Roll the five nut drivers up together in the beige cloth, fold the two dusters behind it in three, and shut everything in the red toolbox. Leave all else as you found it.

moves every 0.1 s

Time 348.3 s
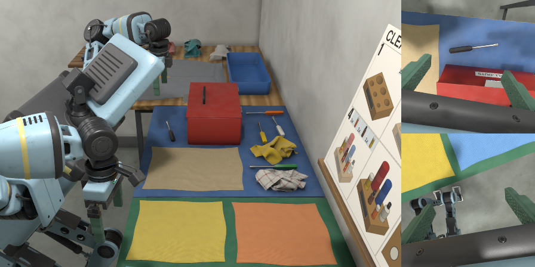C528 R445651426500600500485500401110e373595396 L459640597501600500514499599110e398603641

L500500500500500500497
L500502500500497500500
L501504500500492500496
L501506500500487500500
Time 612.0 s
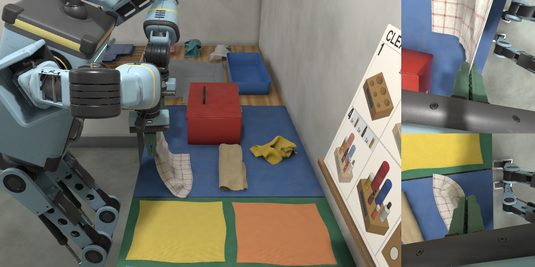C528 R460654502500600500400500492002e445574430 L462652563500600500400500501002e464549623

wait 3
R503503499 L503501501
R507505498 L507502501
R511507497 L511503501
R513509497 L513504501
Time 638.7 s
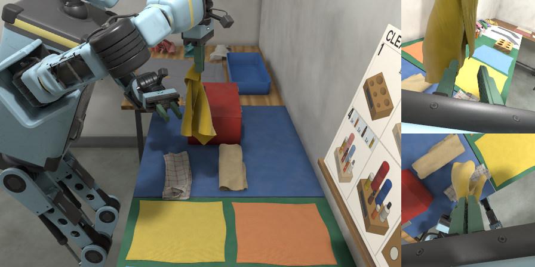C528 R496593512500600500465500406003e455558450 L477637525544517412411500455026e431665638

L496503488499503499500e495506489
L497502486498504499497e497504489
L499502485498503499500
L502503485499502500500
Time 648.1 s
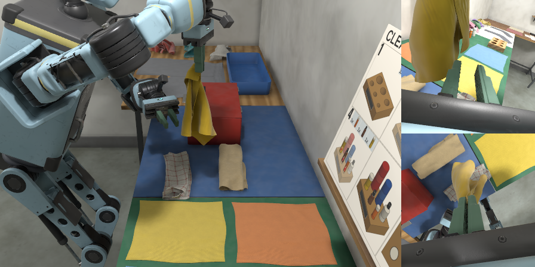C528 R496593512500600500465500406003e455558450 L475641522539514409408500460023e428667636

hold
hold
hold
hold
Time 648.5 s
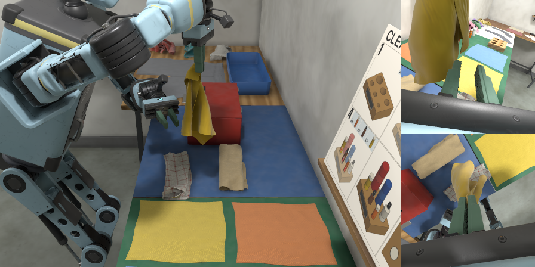C528 R496593512500600500465500406003e455558450 L475641522539514409408500460023e428667636

hold
hold
hold
hold
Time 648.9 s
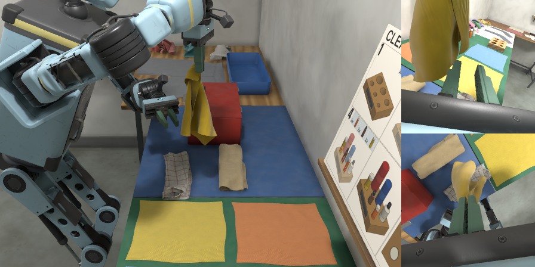C528 R496593512500600500465500406003e455558450 L475641522539514409408500460023e428667636

hold
hold
hold
hold
R500493500500501500500 L502499503498498499500e490506497
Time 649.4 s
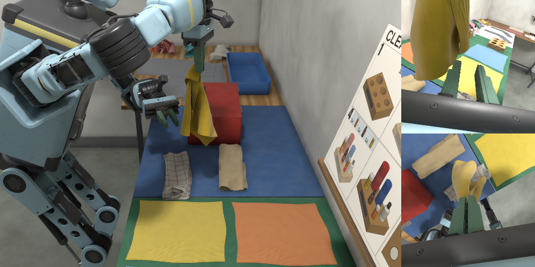C528 R496593512500600500465500406003e455558450 L475641522539514409408500460023e428667636

R500485500500502500500 L503498505497497498500e482509495
R499479500500503500500 L503497506496496498500e479509495
R499477500499503500500 L505495508495495497503e479509495
R500476500499503500500 L505496509494494497500
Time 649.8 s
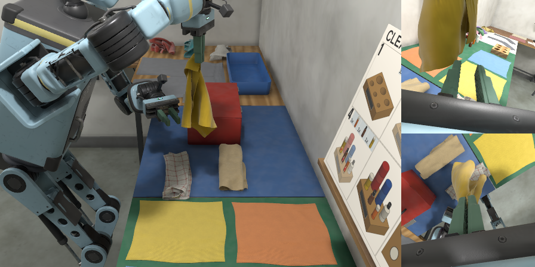C528 R495586512500600500462500408003e454555452 L477639525545508411411501455024e420671634

R500474500500504500500 L505496509494494497504
R500473500500504500500 L506494509494493496500e475508490
R500474501500504500500 L507494509493493496500e471509485
R500475500500504500500 L509494509493493496500e473508484
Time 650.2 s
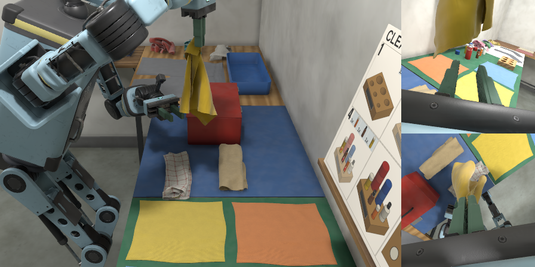C528 R496574512500600500456500410003e453550456 L479637528553497415415500447028e410674631

R500476500500504500500 L511493508493493495500e478506483
R500479500500503500500 L513491506493492495500e481505480
R500481500500503500500 L514490505493492495503e485504478
R500485500e495489507 L515490503493493494500e489502478
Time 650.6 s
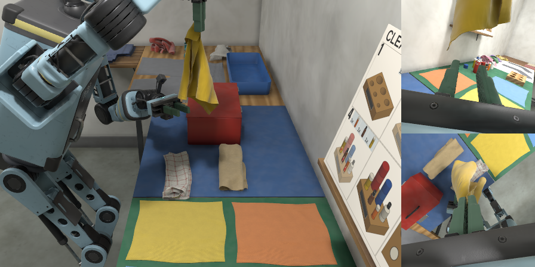C528 R496565512500600500452500412003e452545460 L484633531561484422421501438030e402677623

R500488500499502500500e494489506 L516490502493493494500e493501478
R500491500e495491504 L516490501494493495500e496500479
R500494500500501500500e496494503 L514491500495494496500e498500481
R501494500e497495502 L512492500495495496500e500499485
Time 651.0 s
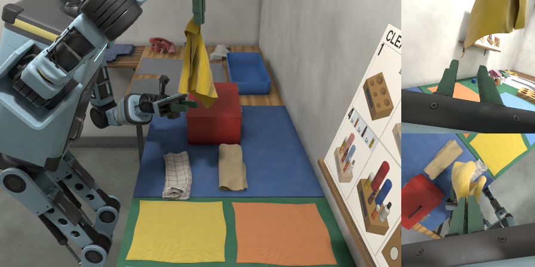C528 R495561512500600500450500413003e450541462 L491629531566472430427501431031e400677614

R500495500500501500500e497496503 L510493501496496497500e501499489
R500496500e497496502 L508494501497497498500e502499491
R500498500 L506497500498498498500e501500493
R500499500 L503498500e501500496
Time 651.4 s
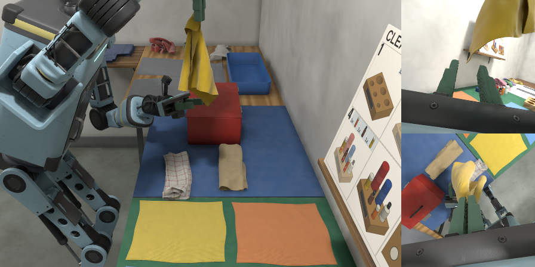C528 R496559512500600500450500414003e449540463 L494627532568467434431500428031e401676610

L501499500e500500499
hold
hold
hold
hold
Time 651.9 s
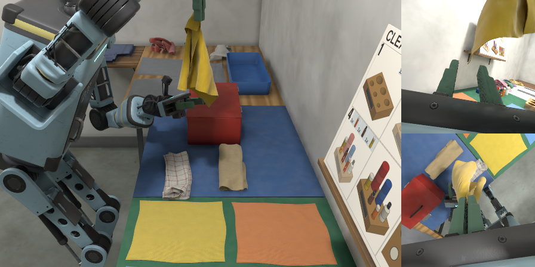C528 R496559512500600500450500414003e449540463 L495627532568466435431500428031e401676610

hold
Le501500502
Le503500504
hold
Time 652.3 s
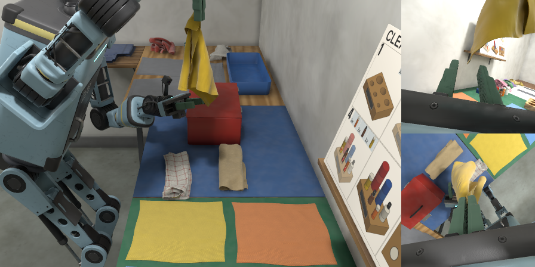C528 R496559512500600500450500414003e449540463 L495627532568466435431500428031e401676611

L502499496e505500499
L505498491e507499494
L508498487e509497489
L510497486e510497486
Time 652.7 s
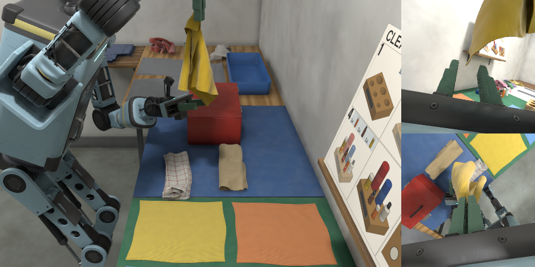C528 R495559512500600500450500414003e449540463 L497626528568466435431500428031e404676609

L512496486e511497485
L512496487e511496486
R500499500 L511494489e511495488
L510495491e510496490
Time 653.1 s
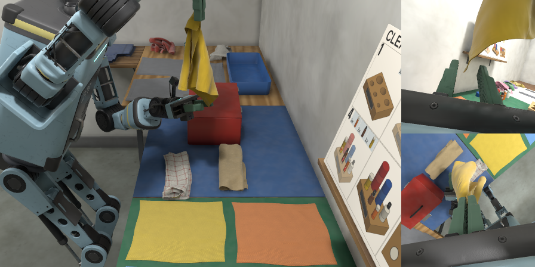C528 R496559512500600500450500414003e449540463 L502624523568466435431500428031e409674603

L509496492e509497492
L507497493e508497494
L504497496e505498496
Le502499499
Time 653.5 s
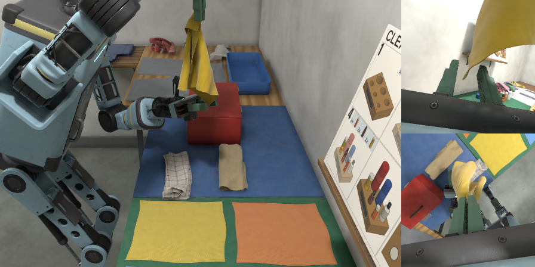C528 R496559512500600500450500414003e449540463 L505622520568466435431500428031e412673600

hold
L500500500
hold
hold
L500500500500500500469
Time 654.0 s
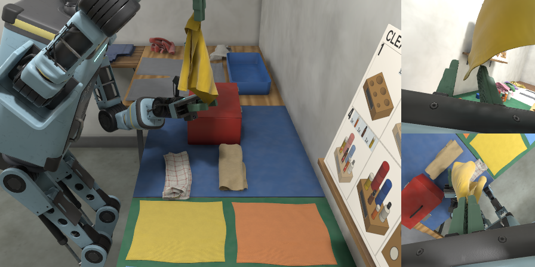C528 R496559512500600500450500414003e449540463 L505623520568466435431500428030e412673600

hold
hold
hold
hold
hold
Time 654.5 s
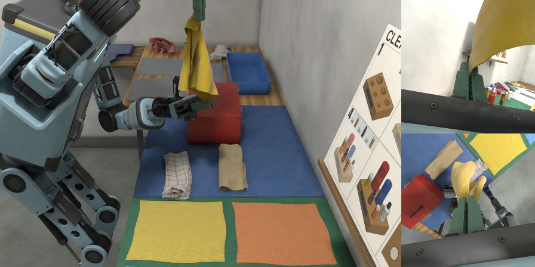C528 R496559512500600500450500414003e449540463 L505623520568466435431500428002e412673600

R500501498500501500500 L499497502503501502500
R500502495500502500500 L499493504506503505500
R500503493500503500500 L499490505509505507500
R500504492500503500500 L498489506510507507500
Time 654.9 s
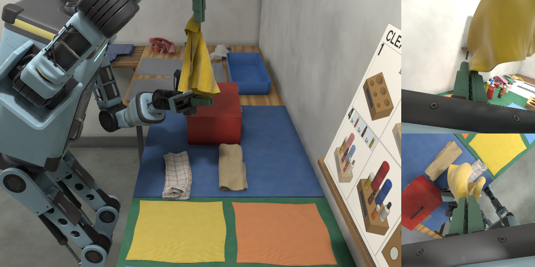C528 R496559511500600500448500415003e449540461 L504621521568473431429501430002e414672600

R500504491500503500500 L498489507511507508500
R500504492500503500500 L497489507512507508500
R500504491500503500500 L497488507512507508500
R500505491500503500500 L497489507512507508500
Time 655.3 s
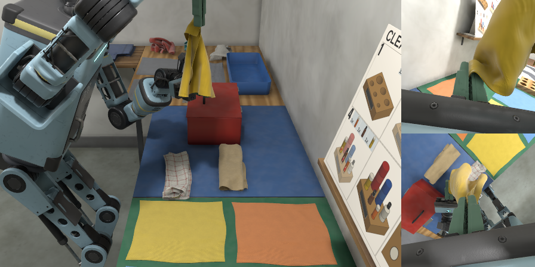C528 R496561506500600500444500417003e448542458 L503615524561496421421504439002e423670602

R500505491500504500500 L497489508512507509500
R500504492500504500500 L497489508512507509500
R500504492500503500500 L497489507513507508500
R500506491500503500500 L497490507513507507500
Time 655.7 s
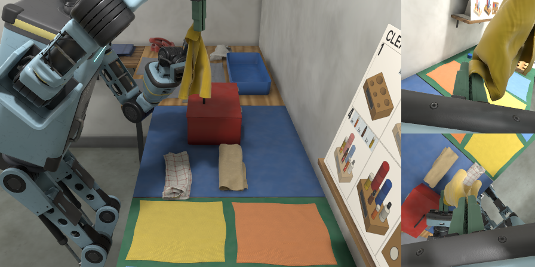C528 R495563503500600500440500420003e447543455 L502610528553517417415504447002e438663604

R500507491500503500500 L497490507513506507500
R500507491500503500500 L496490506513506507500e530475499
R500507491500503500500 L496489506513507507500e530473498
R500507491500503500500 L497490506513507506500
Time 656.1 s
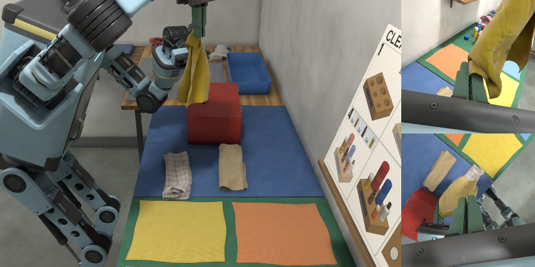C528 R495567499500600500436500423003e446545451 L500605531542538418410504456002e451652604

R500508492500503500500 L497490506514506505500e530467507
R500508492500503500500 L497490505514506505500e530464513
R500509491500503500500 L497491505514506505500e529462515
R500510491e496503492 L497491505514506505500e526461514
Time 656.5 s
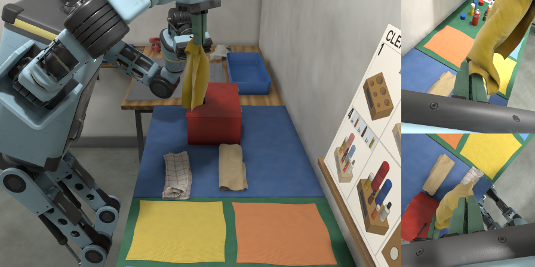C528 R495570496500600500433500426003e445547447 L499601533533555423407505464002e464637608

R500509492500502500500 L498490506514506505500e523460513
R500509492500503500500 L498490505514507504500e519459511
R500511492500503500500 L498491505514506504500e516460509
R500511492500503500500 L497491505514506504500e514458507
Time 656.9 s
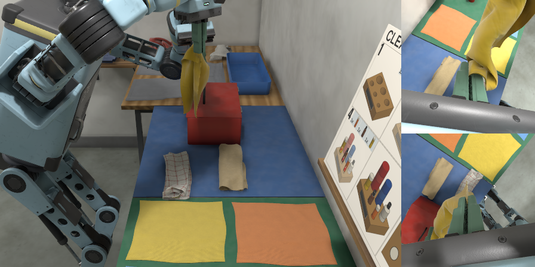C528 R495574492500600500430500428003e443549444 L498597536521574436403505474002e472620613

R500512491500503500500 L497491505515506503500e511459506
R500510491500503500500 L498490505514506503500e509457503
R500511491 L498490505514506503500e506459502
R500512492500502500500 L498490505514506503500e504460499
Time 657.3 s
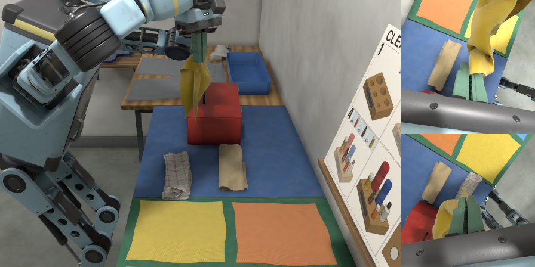C528 R495579489500600500428500431003e442552440 L497593538513585450402505483002e476602615

R500511492500503500500 L498490505514506503500e502460497
R500511492500503500500 L498490505514506503500e500461494
R500510492500502500500 L498490504513506503500e498463493
R500510493500502500500 L499491504512505502500e496467495
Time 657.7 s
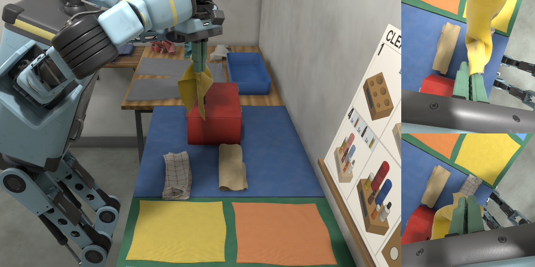C528 R495584485500600500425500434003e441554437 L496588540504595470400503494002e476586613

R500508494500502500500 L500493504510504502500e496471494
R500507495500502500500 L499493504509504502500e495474496
R500507496 L499495503508504502500e495479495
R500504497500501500500 L499494502506503501500e496484494
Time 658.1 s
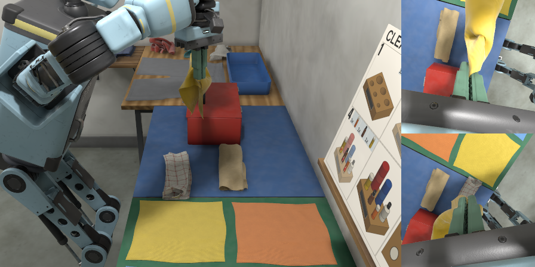C528 R495587483500600500423500436003e440556435 L496585542501598482400501499002e474574611

R500502498 Le498492497
L500500501501500500500
hold
hold
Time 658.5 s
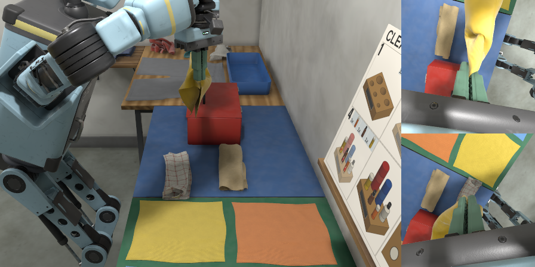C528 R495588482500600500423500436003e440557435 L496584542500599486400500501002e474572610

hold
hold
hold
hold
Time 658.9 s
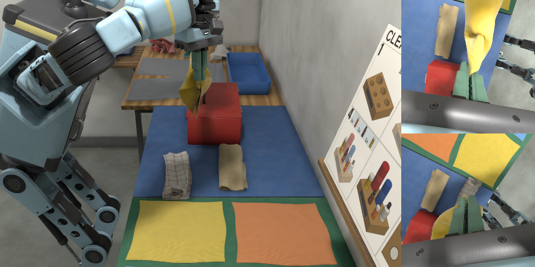C528 R495588482500600500423500436003e440557435 L496584542500599486400500501002e474572610

hold
hold
hold
hold
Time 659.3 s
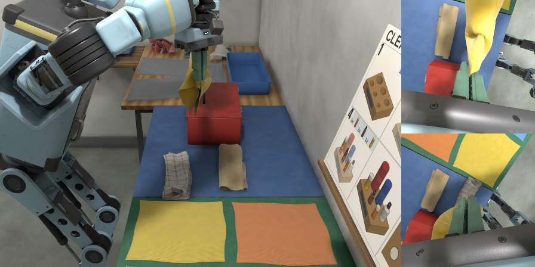C528 R495588482500600500423500436003e440557435 L496584542500599486400500501002e474572610

hold
hold
hold
hold
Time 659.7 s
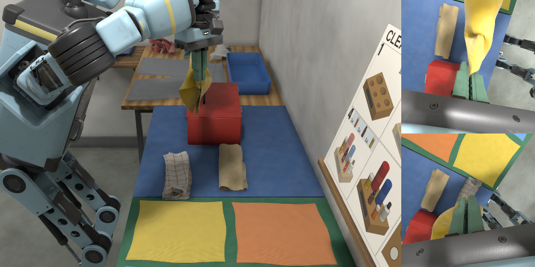C528 R495588482500600500423500436003e440557435 L496584542500599486400500501002e474572610

R500503502502503501500
R500506504505505502500
R499509505507507503500
R499509505507508504500
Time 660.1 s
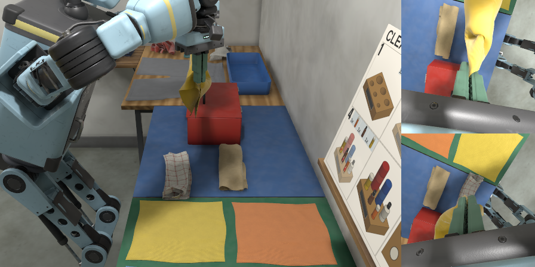C528 R495590483498600504420501440003e440558434 L496584542500599486400500501002e474572610

R499510506508508504500
R499511507508509504500
R499511507508509504500
R499511507509509504500
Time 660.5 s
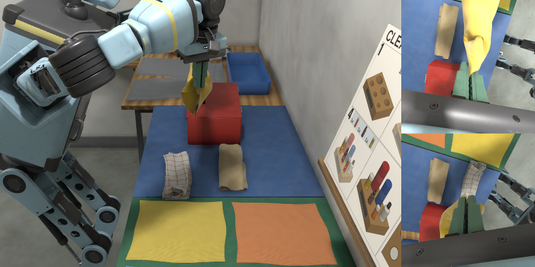C528 R495595486493598518412502453003e440562432 L496584542500599486400500501002e474572610

R499510507509509504500
R500510506508509504500e498506495
R500510506507508504500e497505495
R499509506507507504500
